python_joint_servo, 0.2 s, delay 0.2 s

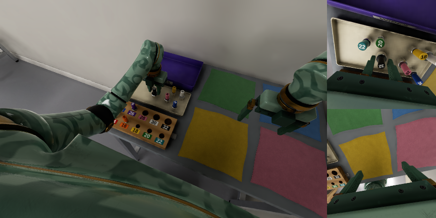R joints 115 40 -122 117 -108 79 -129, 411 -181 182, 0 0 -100, -1 -100 0, 110. L joints 34 12 -15 87 140 146 137, 496 233 49, -1 0 -100, 0 -100 0, 35. Torso joints 358. Base. Camera 122 27 578, 48 20 -86, 39 -92 0
right.servo_j([2.002, 0.701, -2.129, 2.050, -1.888, 1.371, -2.257])
right.gripper.move(0.110)
left.servo_j([0.593, 0.203, -0.264, 1.517, 2.449, 2.543, 2.389])
left.gripper.move(0.035)
torso.move(0.358)
base.move(0.000, 0.000, 0.000)

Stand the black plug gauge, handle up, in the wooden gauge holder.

left.servo_j([0.584, 0.191, -0.252, 1.513, 2.446, 2.521, 2.394])
